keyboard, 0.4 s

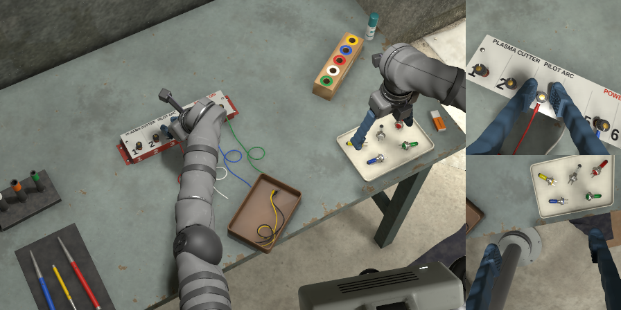R 337 1390 825, 0 100 0, 89 0 45, 124. L -167 1564 943, -40 82 41, 71 0 70, 19. Camera 1624, 0 88 48, 100 0 0

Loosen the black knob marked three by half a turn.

L> w1 e2 z8
